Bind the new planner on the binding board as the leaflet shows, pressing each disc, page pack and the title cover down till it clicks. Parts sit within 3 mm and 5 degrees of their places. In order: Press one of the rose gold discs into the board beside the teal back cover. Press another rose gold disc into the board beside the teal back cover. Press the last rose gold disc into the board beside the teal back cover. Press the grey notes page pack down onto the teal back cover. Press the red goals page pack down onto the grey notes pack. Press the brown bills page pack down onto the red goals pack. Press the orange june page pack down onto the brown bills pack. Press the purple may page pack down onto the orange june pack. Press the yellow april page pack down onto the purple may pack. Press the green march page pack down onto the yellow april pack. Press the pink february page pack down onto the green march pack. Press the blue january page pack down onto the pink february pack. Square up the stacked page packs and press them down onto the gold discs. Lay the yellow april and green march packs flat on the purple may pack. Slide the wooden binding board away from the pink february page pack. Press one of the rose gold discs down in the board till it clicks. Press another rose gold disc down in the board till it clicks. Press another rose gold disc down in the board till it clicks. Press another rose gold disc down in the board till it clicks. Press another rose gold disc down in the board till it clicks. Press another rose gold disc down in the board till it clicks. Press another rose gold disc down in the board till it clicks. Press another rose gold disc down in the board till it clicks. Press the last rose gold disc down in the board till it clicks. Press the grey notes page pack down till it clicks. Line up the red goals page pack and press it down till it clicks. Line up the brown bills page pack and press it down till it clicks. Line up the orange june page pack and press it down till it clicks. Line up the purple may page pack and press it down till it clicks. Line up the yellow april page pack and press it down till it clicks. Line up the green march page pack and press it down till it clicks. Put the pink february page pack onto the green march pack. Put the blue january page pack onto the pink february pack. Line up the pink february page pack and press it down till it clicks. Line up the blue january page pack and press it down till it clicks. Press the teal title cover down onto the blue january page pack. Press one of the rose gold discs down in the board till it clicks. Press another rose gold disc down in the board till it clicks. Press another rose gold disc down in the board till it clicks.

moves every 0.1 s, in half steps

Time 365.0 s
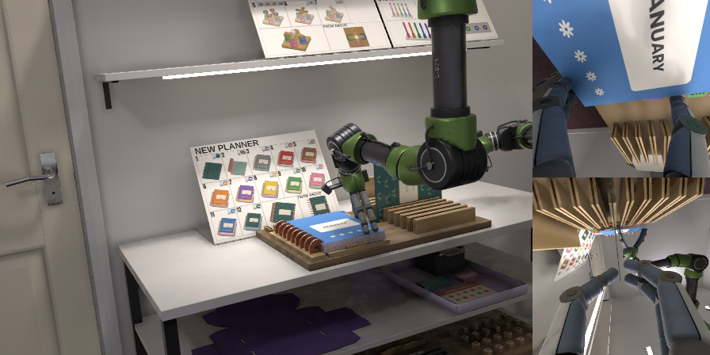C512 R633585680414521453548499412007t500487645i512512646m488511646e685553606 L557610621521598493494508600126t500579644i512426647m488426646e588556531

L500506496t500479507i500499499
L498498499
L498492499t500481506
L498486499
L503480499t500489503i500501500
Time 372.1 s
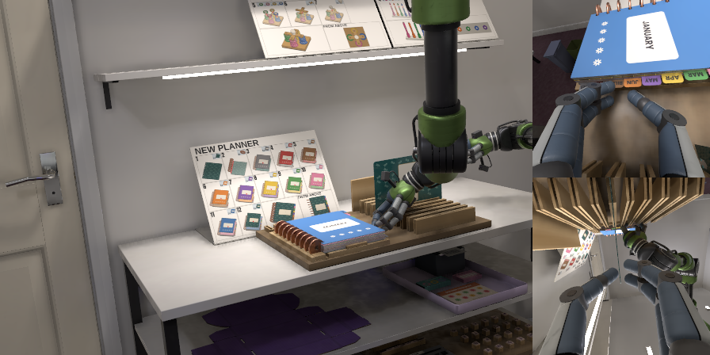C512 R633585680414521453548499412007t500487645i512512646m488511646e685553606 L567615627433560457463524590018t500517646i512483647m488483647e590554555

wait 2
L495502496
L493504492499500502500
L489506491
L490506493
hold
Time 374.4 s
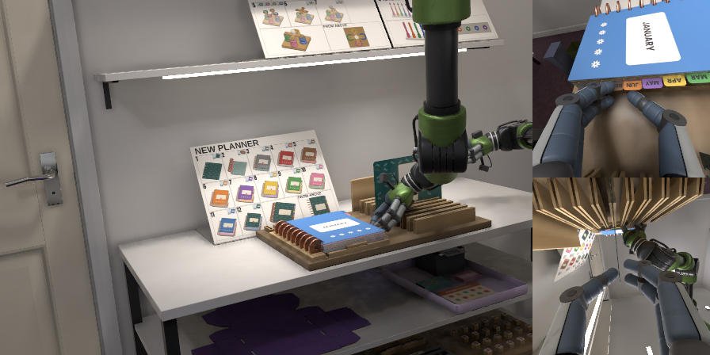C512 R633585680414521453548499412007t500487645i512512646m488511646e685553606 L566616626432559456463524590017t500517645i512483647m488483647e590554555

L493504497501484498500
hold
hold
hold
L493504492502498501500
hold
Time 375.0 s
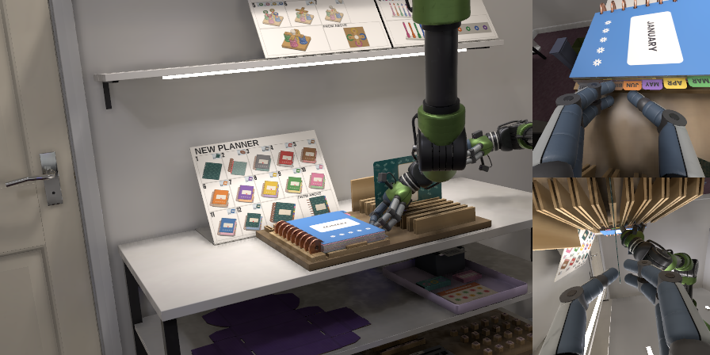C512 R633585680414521453548499412007t500487645i512512646m488511646e685553606 L566616627436560452457524587017t500517645i512483647m488483647e590553557

Li500503499
Lt500504501
L492504494504498502500
L492504494507498503500
L492504494509498504500
L493504492511498505500
hold
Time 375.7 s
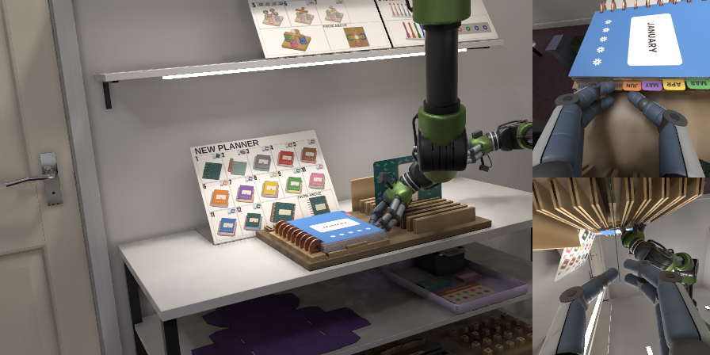C512 R633585680414521453548499412007t500487645i512512646m488511646e685553606 L566616627435561454457520588018t500518645i512483647m488483647e590553556

hold
hold
L494506495504502502500
L494504493505504503500
L494504493507506503500
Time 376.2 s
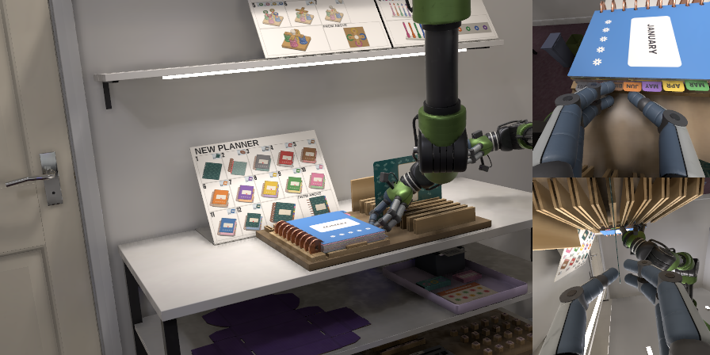C512 R633585680414521453548499412007t500487645i512512646m488511646e685553606 L565616627434561457457517589018t500518645i512483646m488483647e590554555

L496504494507506503500i500504500
hold
Li500503500
L495504496503502499500t500502501
Lt500501501
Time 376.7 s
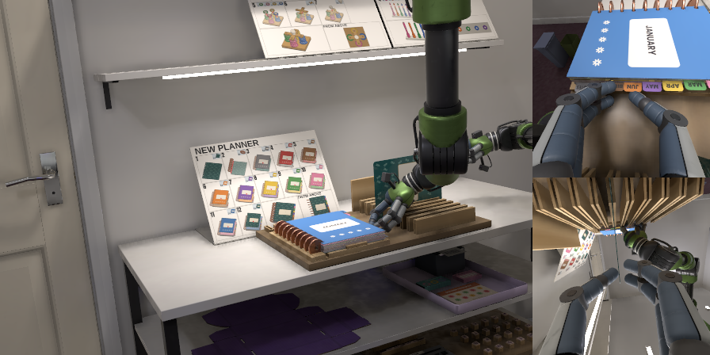C512 R633585680414521453548499412007t500487645i512512646m488511646e685553606 L565616626431561460459514590019t500519646i512484646m488483647e590554553

hold
Li500502500
hold
L495504497504500502500t500501500
L495504497505500503500t500500499i500501501
L495504497509500504500
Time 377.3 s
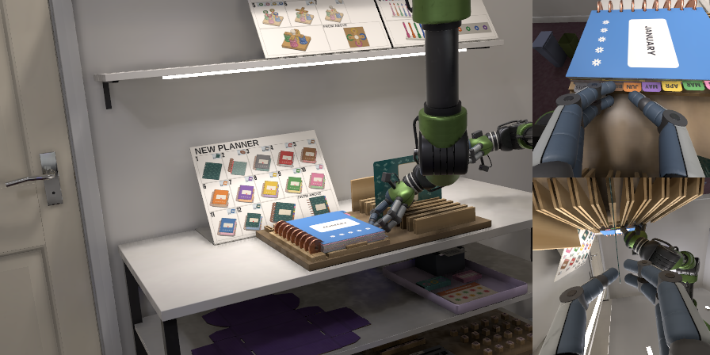C512 R633585680414521453548499412007t500487645i512512646m488511646e685553606 L565616626431561461460512591018t500519646i512484646m488483647e590554552

L495504496510500502500
Lt500499500
hold
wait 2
L495504497506500501500i500500501
L495504497508498502500
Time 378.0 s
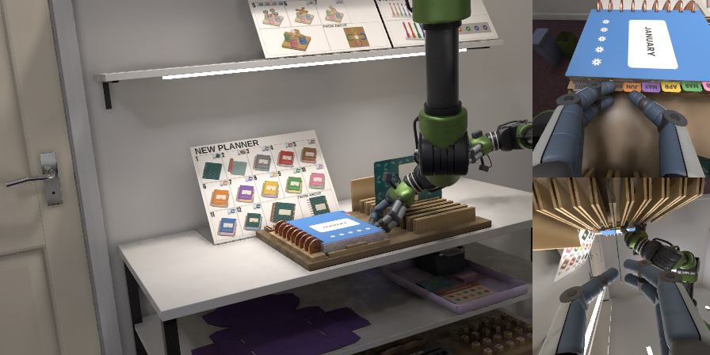C512 R633585680414521453548499412007t500487645i512512646m488511646e685553606 L565615627430561463460508591018t500519646i512484647m488483647e590554551

L495504496510498502500t500498499
L495504496509498504500i500501500
hold
hold
hold
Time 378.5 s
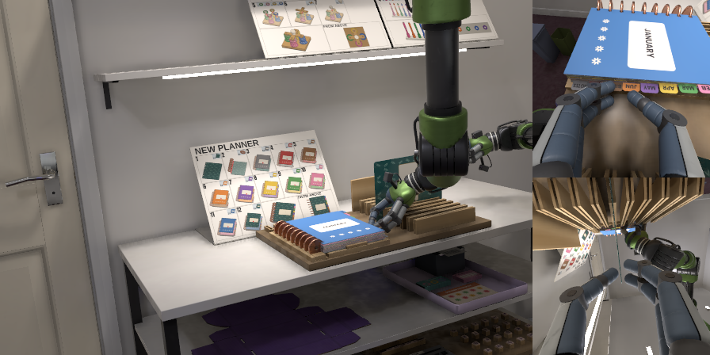C512 R633585680414521453548499412007t500487645i512512646m488511646e685553606 L565615627429561466459503591017t500517645i512483647m488483647e590555551

hold
L500502496
L503498497
L509496500t500500501
L511494505
L507492514493504497500t500501501
L499492522484508492500t500501500
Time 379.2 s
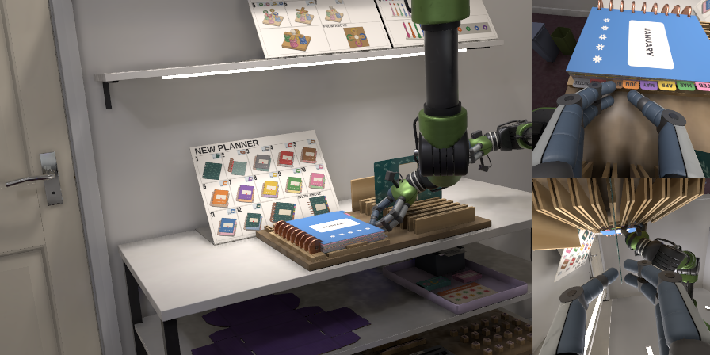C512 R633585680414521453548498412007t500487645i512512646m488511646e685553606 L567615628429561465459504591017t500517646i512484647m488483647e590554552

L492494527476512489500i500499500
L489496528475512488500
L486500516482508492500
L487502505
hold
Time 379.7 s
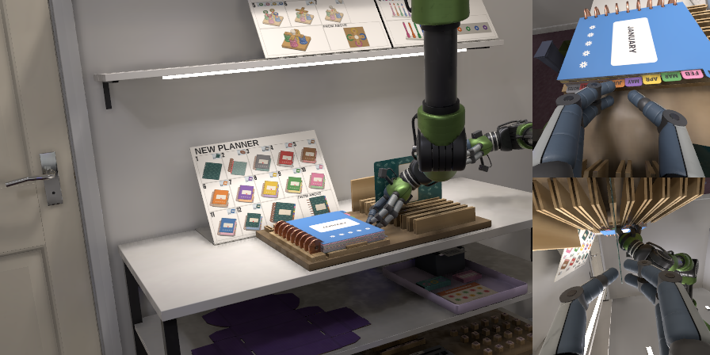C512 R633585680414521453548498412007t500487645i512512646m488511646e685553606 L565614632430560461466520592018t500518646i512483647m488483647e590553557

L495502496
hold
hold
hold
L495500496
L493502492500502500500
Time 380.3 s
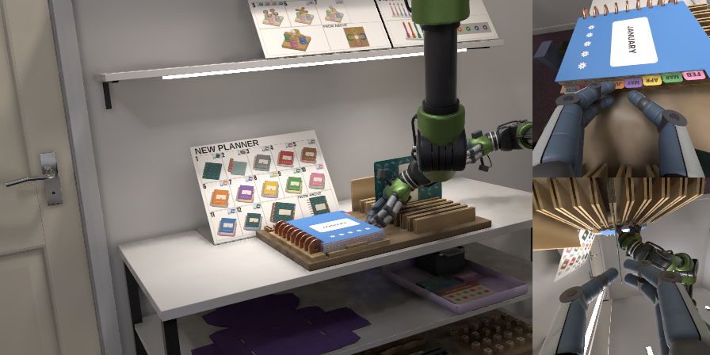C512 R633585680414521453548498412007t500487645i512512646m488511646e685553606 L564615632430560461466520592018t500518646i512483647m488483647e590553557

L491504491
L493506492
L495506496
L497506497
hold
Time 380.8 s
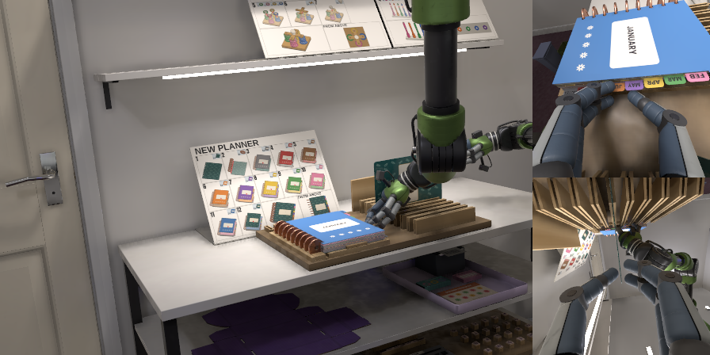C512 R633585680414521453548499412007t500487645i512512646m488511646e685553606 L563615631430560462467520592018t500518646i512483647m488483647e590554556

hold
L497504497504498502500i500501500
L497502497507498503500
L497502497509498504500
L497502497512498503500
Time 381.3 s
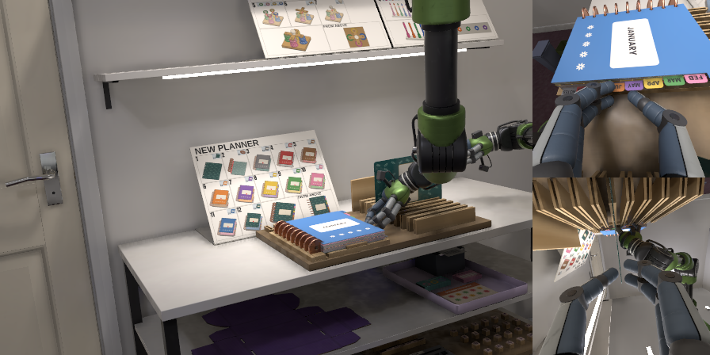C512 R633585680414521453548498412007t500487645i512512646m488511646e685553606 L563615632429560463466517592018t500518645i512483647m488483647e590554555

hold
hold
hold
L495504496504500502500i500502500
L495502497507498503500
L495502497509498504500
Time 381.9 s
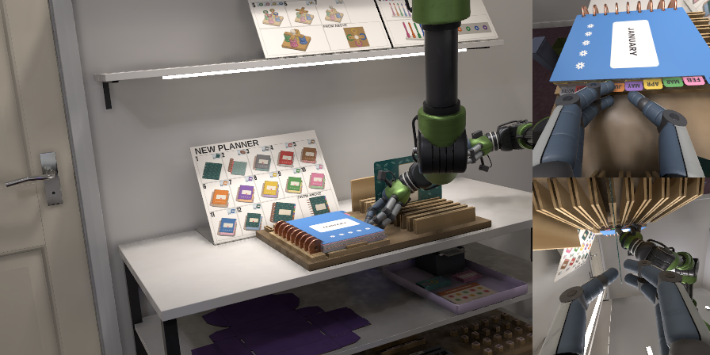C512 R633585680414521453548499412007t500487645i512512646m488511646e685553606 L563615632428560465465513593018t500518645i512483647m488483647e590554554

L495502497510498502500
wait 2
L495504496i500503499
Li500504499
hold
L495504496502498501500
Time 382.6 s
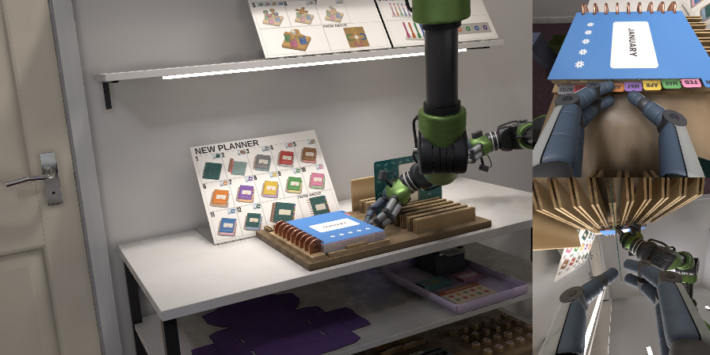C512 R633585680414521453548499412007t500487645i512512646m488511646e685553606 L563615632428560467465509593018t500517645i512482647m488483647e590554554

L495504496504496502500
L495504496505496503500
L493502497508496502500i500505499
L493502497508496502500
hold
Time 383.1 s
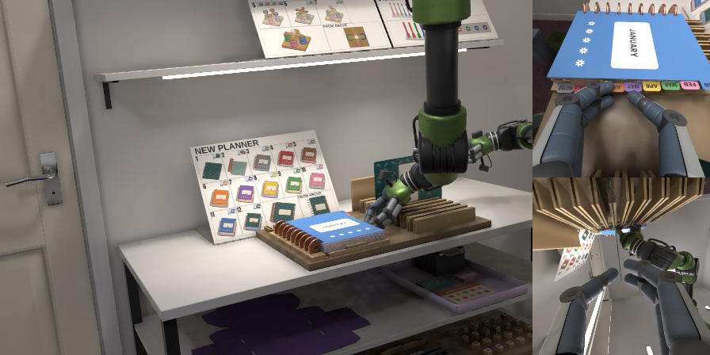C512 R633585680414521453548499412007t500487645i512512646m488511646e685553606 L563615632427561467463505593018t500517645i512482647m488483647e590554554

hold
hold
L494504495504498502500i500506499
L494502495507498503500
L494502495509498504500t500501501
L494502495510498502500
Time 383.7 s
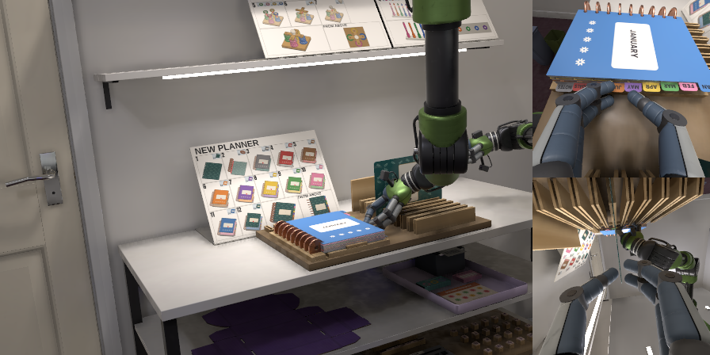C512 R633585680414521453548499412007t500487645i512512646m488511646e685553606 L563615632426560469462502593018t500517645i512483647m488483647e590554553

Li500506499
hold
L493504497t500501500
hold
Li500506498
hold
L496502498
L503498499
L508494502
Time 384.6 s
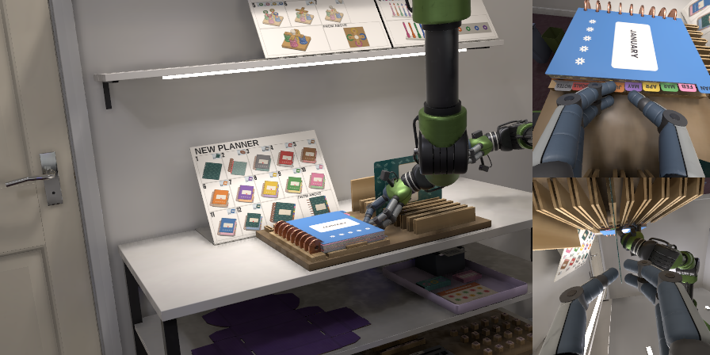C512 R633585680414521453548498412007t500487645i512512646m488511646e685553606 L563615632427561469462500592017t500518645i512486646m488483647e590554553

L513492501500500500500
L515494496493500497500i500498501
L515498487485502493500t500499500i500496501
L512500479480502491500i500495501
L510502478478504490500
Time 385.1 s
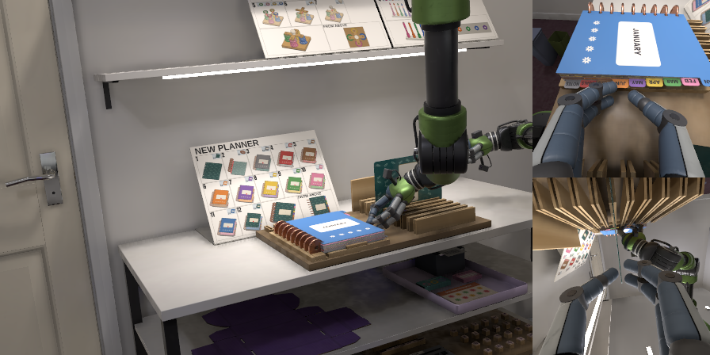C512 R633585680414521453548499412007t500487645i512512646m488511646e685553606 L566614631428560466463507592017t500518646i512485646m488483647e590554554

L508502477477502487500
L508504477479502488500
L502506481484502491500
L493508486
L487510490
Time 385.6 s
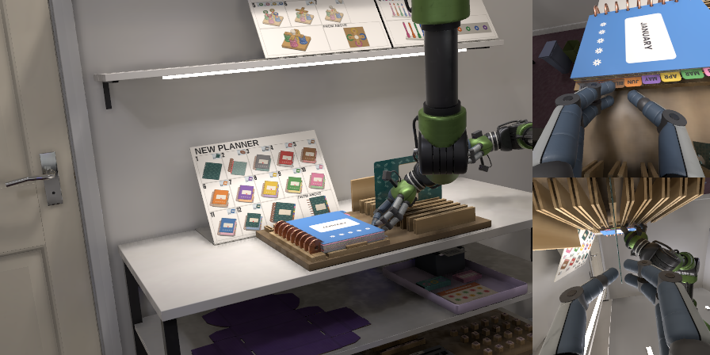C512 R633585680414521453548498412007t500487645i512512646m488511646e685553606 L567615627431560459465522591018t500518646i512483646m488483647e590554553

L486508491
L490508493
hold
hold
L497502497504498502500
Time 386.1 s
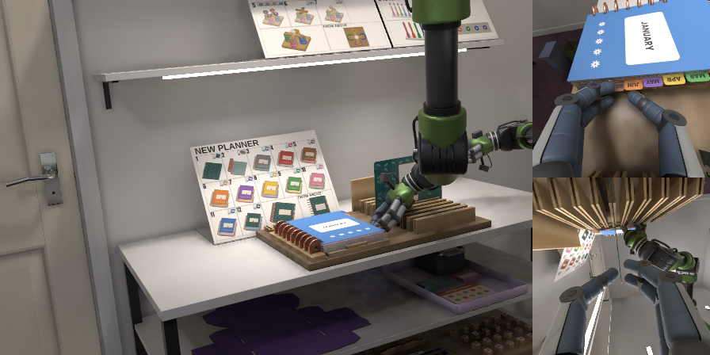C512 R633585680414521453548499412007t500487645i512512646m488511646e685553606 L565616626431560459465522591017t500517646i512483646m488483647e590554552

L496502498509498504500
L496502498513496506500t500501500i500501501
L497500497515496507500
hold
L497502497
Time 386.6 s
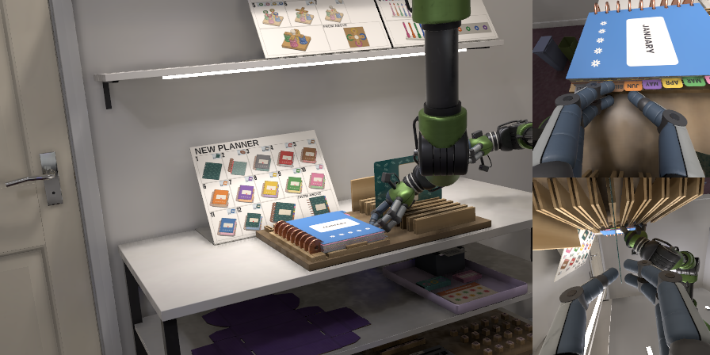C512 R633585680414521453548499412007t500487645i512512646m488511646e685553606 L565616626430560462463515592018t500518646i512483647m488483647e590554551

hold
hold
L495504496504500500500t500499500i500502500
L495502496508498502500
L495502496509498504500
L495502496511498505500
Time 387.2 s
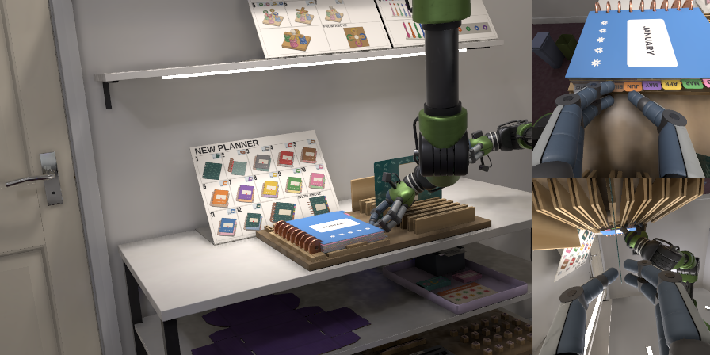C512 R633585680414521453548499412007t500487645i512512646m488511646e685553606 L565616626429561463462511592018t500518646i512483647m488483647e589555551

hold
Li500503500
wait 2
L495504497504498500500
L493502497508496502500t500500499i500503499
L493502497509494504500
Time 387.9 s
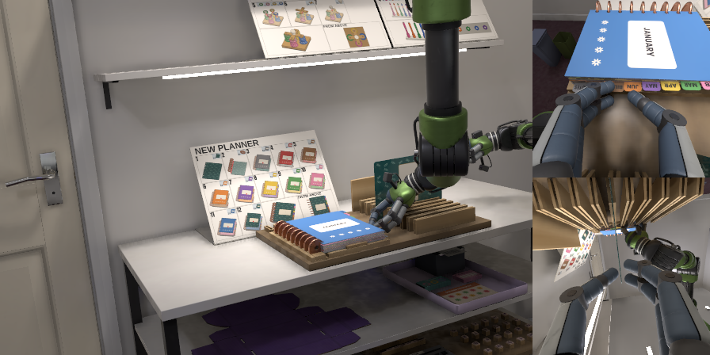C512 R633585680414521453548499412007t500487645i512512646m488511646e685553606 L565615626429561465461507592018t500517645i512482647m488483647e589555550

L493502497509496504500i500504499
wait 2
Lt500501501
Li500505499
hold
Lt500501501
L499500497
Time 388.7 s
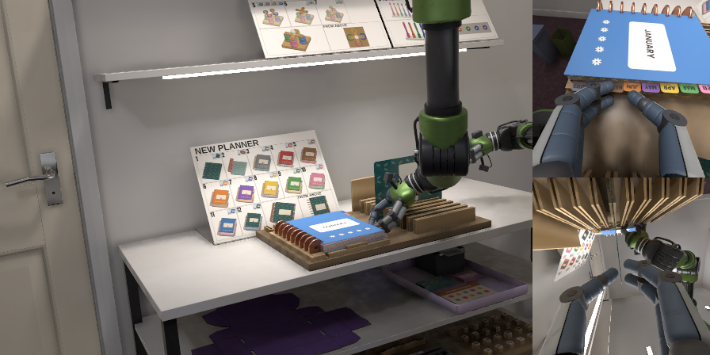C512 R633585680414521453548499412007t500487645i512512646m488511646e685553606 L565615627428561466459504591018t500517645i512482647m488483647e590555550

L502496501i500506499
L499492511501510498500
L494490522499520497500t500501501
L491488529496530498500i500499500
L489490528496530498500t500501500i500497501
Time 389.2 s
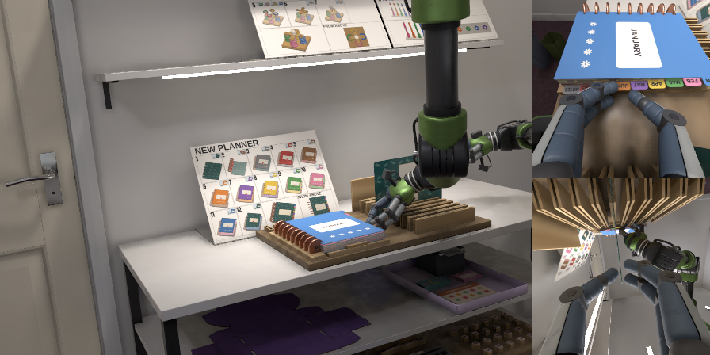C512 R633585680414521453548498412007t500487645i512512646m488511646e685553606 L564614631425561473470505595017t500519646i512487646m488483647e589555549

L489496519496522498500t500499500i500496501
L490504507t500499499
L492510498
L495512496i500499500
L501508498
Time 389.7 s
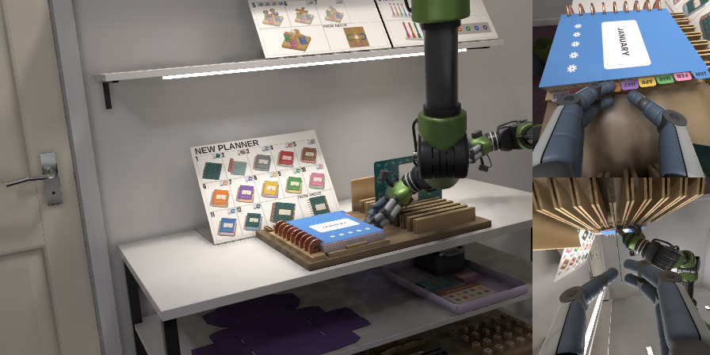C512 R633585680414521453548498412007t500487645i512512646m488511646e685553606 L563615632424561478477507597017t500517645i512484647m488483647e588555547

L504504500
L508504502
L510504502
L510504502
L509504500
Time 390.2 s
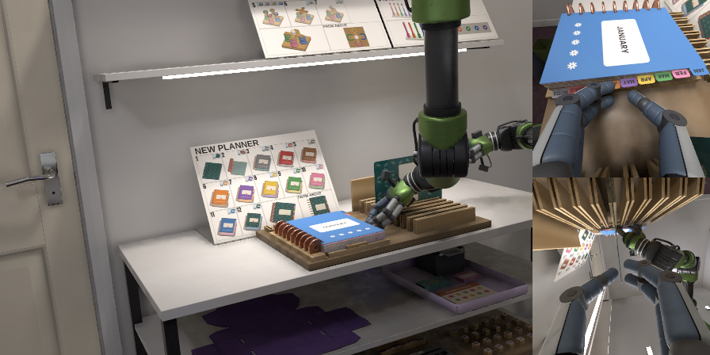C512 R633585680414521453548499412007t500487645i512512646m488511646e685553606 L564615633424561478477507597018t500517645i512483647m488483647e589555549

L507504499
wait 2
Li500501500
hold
L501502498
L501498498
L501494498503498499500
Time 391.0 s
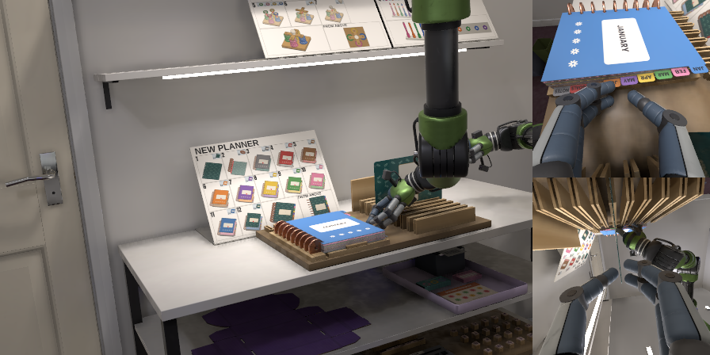C512 R633585680414521453548498412007t500487645i512512646m488511646e685553606 L565615633424561478477507597018t500517645i512483647m488483647e589555549

L499492493504490500500
L496492489508482502500
L494496489506482501500
L493498490
L493500492
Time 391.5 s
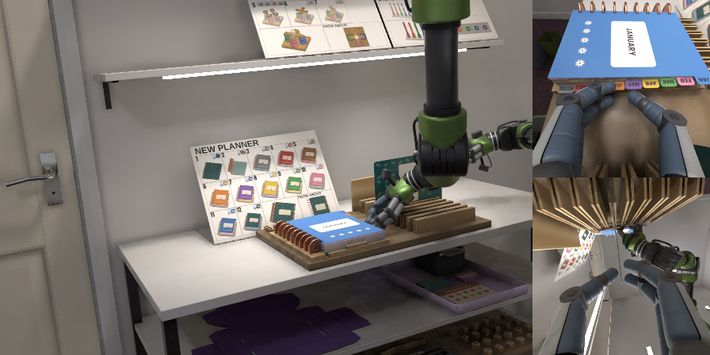C512 R633585680414521453548498412007t500487645i512512646m488511646e685553606 L564614632426562473468504595017t500517645i512484647m488483647e589555550

L494498495
hold
L496498498
hold
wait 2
L503496497
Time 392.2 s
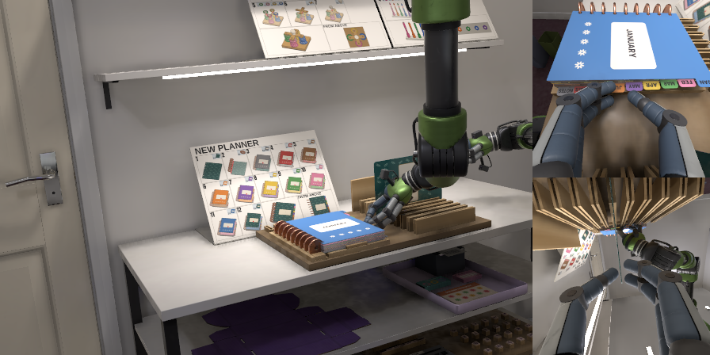C512 R633585680414521453548498412007t500487645i512512646m488511646e685553606 L563614631426562473468504595017t500518645i512484647m488483647e589555550

L508494497502498501500
L508492493512494503500
L506492492519486507500
L503494488527482508500
L501494489529480509500
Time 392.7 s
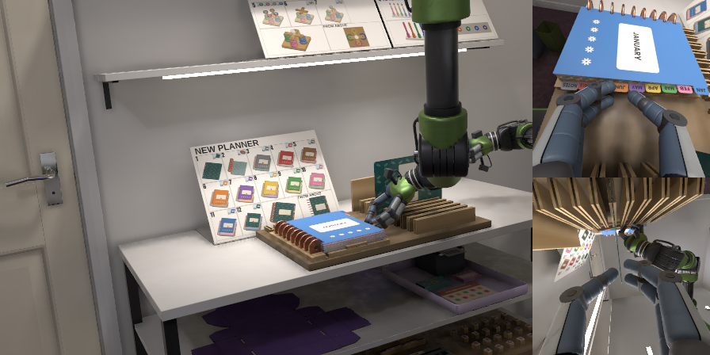C512 R633585680414521453548499412007t500487645i512512646m488511646e685553606 L565613630426562474461492592017t500518645i512484647m488483647e589555549

L501496489531480510500
L501496489529480509500
L501494487529480509500
L501494487529480509500
L501494487529480509500
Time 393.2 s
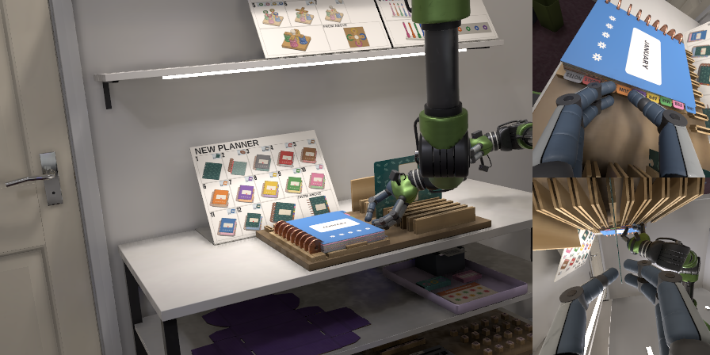C512 R633585680414521453548498412007t500487645i512512646m488511646e685553606 L565612628426563477450470581017t500518645i512484647m488483647e590555549

L501496489527482508500
L496500489519486507500
L493506490
L492508494
hold
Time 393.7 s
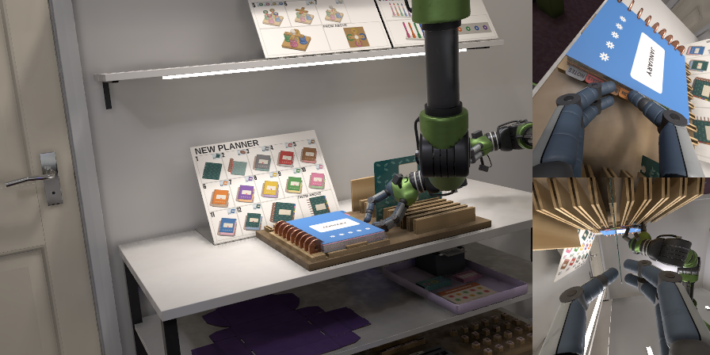C512 R633585680414521453548498412007t500487645i512512646m488511646e685553606 L564612627425562478445460573017t500518645i512484647m488483647e590555549

hold
hold
L499502497501502498500
L498504495
L496506494
hold
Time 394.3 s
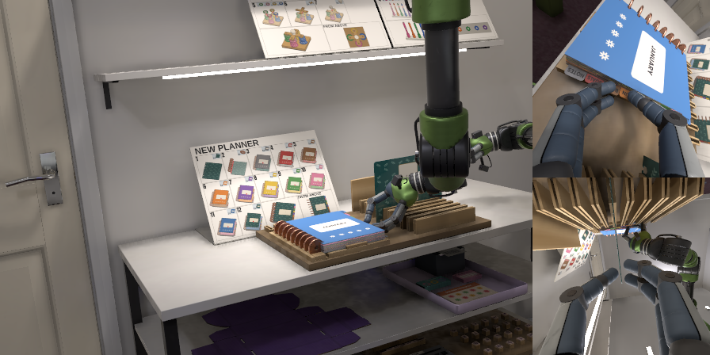C512 R633585680414521453548498412007t500487645i512512646m488511646e685553606 L564613627425563479445460574017t500517645i512484647m488483647e590555549

L495504496
Li500499500
L497502497t500501501
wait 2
L495502497500494500500i500498501
L495502497500490500500
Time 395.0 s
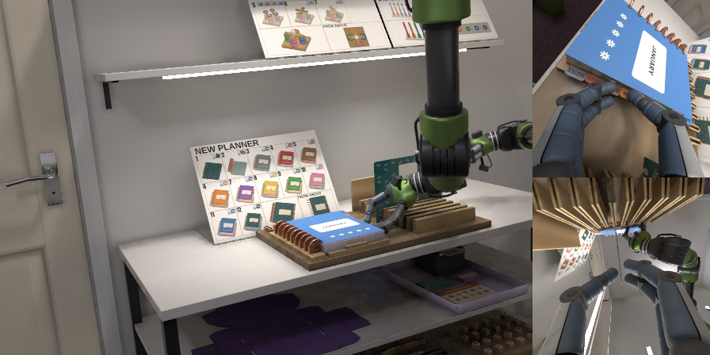C512 R633585680414521453548499412007t500487645i512512646m488511646e685553606 L564613627426563477445461573016t500517646i512484646m488483647e590555549

L493502497498486499500
L491502496498486499500t500502500i500497501
hold
Lt500503501
L493502492500496500500
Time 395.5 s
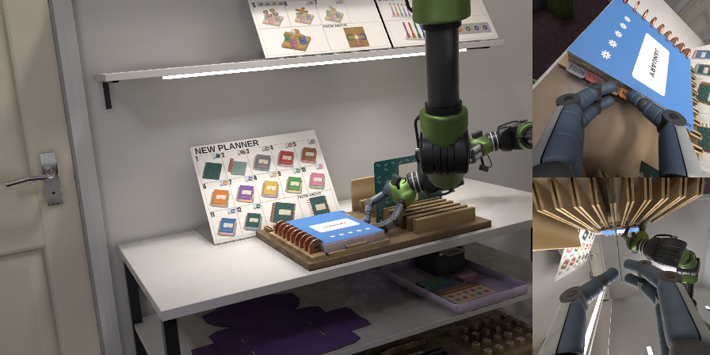C512 R633585680414521453548498412007t500487645i512512646m488511646e685553606 L564613627427563472440462570016t500516645i512484646m488483647e591554553

hold
Lt500504502
Lt500505502i500497502
L493502492504496502500
L493500492507496503500
L491500491509496504500t500506502i500496501
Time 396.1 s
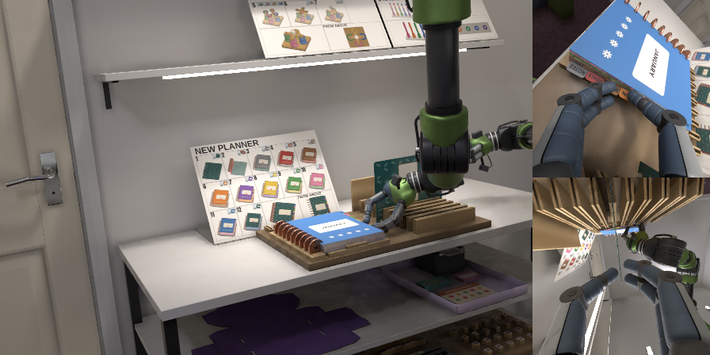C512 R633585680414521453548499412007t500487645i512512646m488511646e685553606 L563613627427563472439460568017t500517646i512484647m488483647e591554553

L493500492509496504500
L493502492509496504500
L493502490509496504500
Lt500505501i500496501
hold
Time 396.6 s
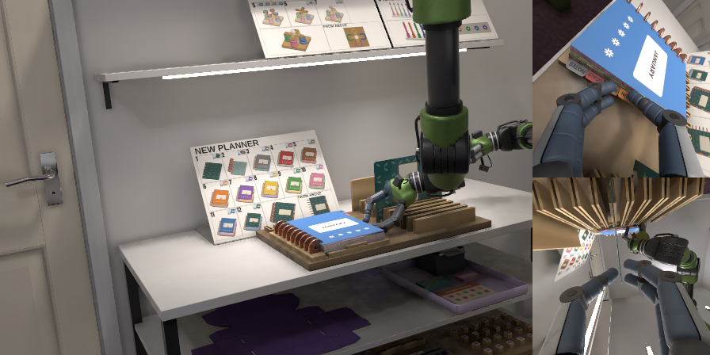C512 R633585680414521453548499412007t500487645i512512646m488511646e685553606 L563613627426563475439454565018t500518646i512484647m488483647e591554553

hold
Lt500501500
Lt500499500
L495502496
L499498497
L507494499t500499500
L519490498t500498500i500496501
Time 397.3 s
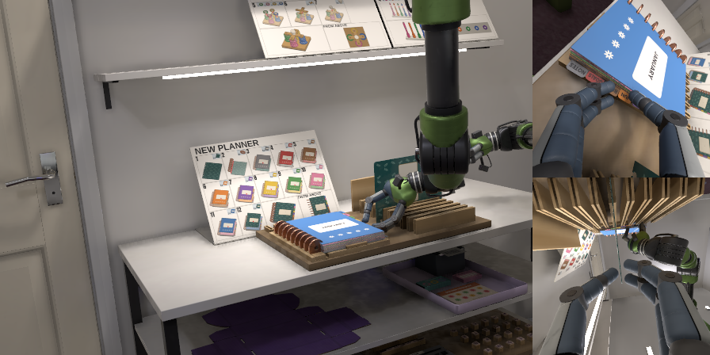C512 R633585680414521453548498412007t500487645i512512646m488511646e685553606 L564613627426563474439454565020t500519646i512482647m488483647e591554553

L528486495498502499500
L529488489488506492500i500501500
L523494478476510485500i500503499
L518500471468512479500
L516504470464514477500
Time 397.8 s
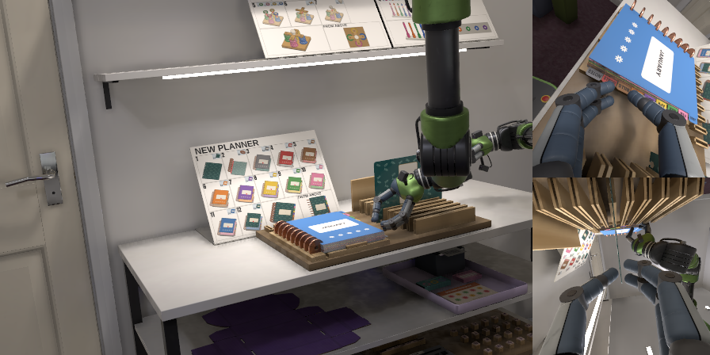C512 R633585680414521453548499412007t500487645i512512646m488511646e685553606 L569611623430565470440469573018t500518646i512483647m488483647e591555550

L516504470464514477500
L514504469463514476500
L515504467463514476500
L515504467463514476500
L517504468464514477500
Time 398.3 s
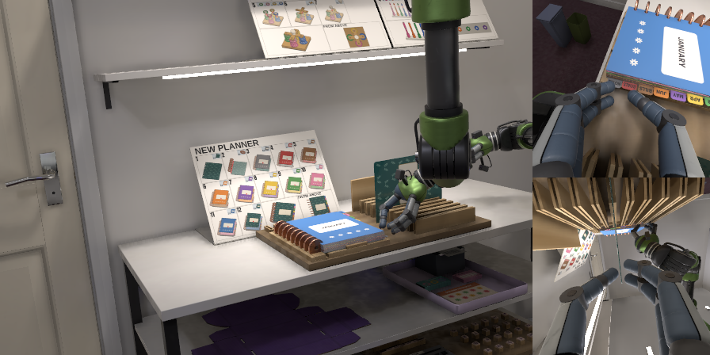C512 R633585680414521453548498412007t500487645i512512646m488511646e685553606 L573612617438566459445501584018t500518646i512483647m488483647e589555546

L516504470464514477500
L516504470463514476500
L514506469464512477500
L505510476474508484500
L495514482
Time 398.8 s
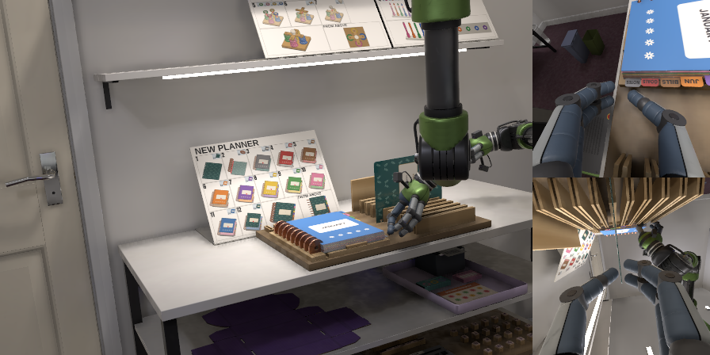C512 R633585680414521453548498412007t500487645i512512646m488511646e685553606 L576614611443564448455529585018t500518646i512483647m488483647e588555545

L492512490
hold
hold
hold
L495498497
L491496496501500498500
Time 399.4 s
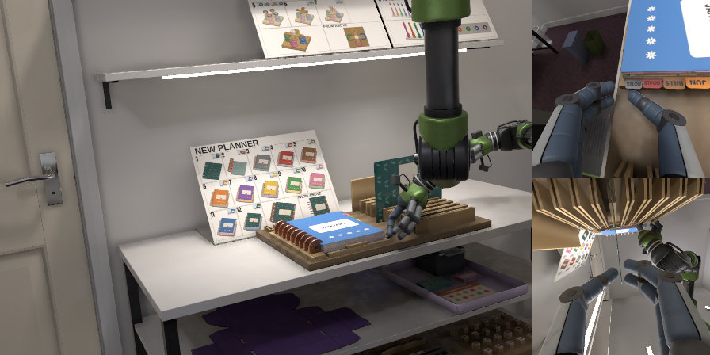C512 R633585680414521453548498412007t500487645i512512646m488511646e685553606 L574615610443564447455530584018t500518646i512483647m488483647e588555544

L490496493
L492498494
hold
L494500495
Lt500501500
hold
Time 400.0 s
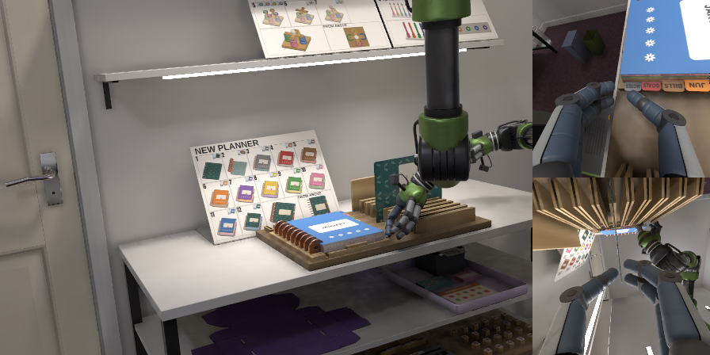C512 R633585680414521453548498412007t500487645i512512646m488511646e685553606 L574615610444564448456530585017t500517645i512483647m488483647e588556543

hold
L501500498
L506500505
L501504516t500502500
L493506525t500501500
L486506526
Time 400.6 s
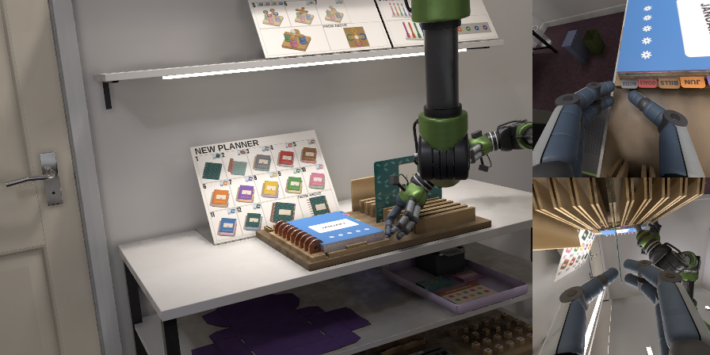C512 R633585679414521453548498412007t500487645i512512646m488511646e685553606 L574616612444564448456530584019t500518645i512483647m488483647e588555546

L484504521t500499500
L486500511
L488500501
L491496496
L494494493
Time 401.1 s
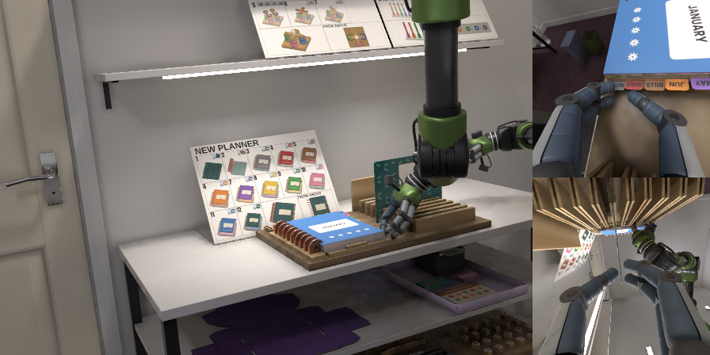C512 R633585680414521453548498412007t500487645i512512646m488511646e685553606 L571616615444564447455530584018t500518645i512483647m488483647e589555548

L495492496
L497490497
L495488496
L496488494
L496490494
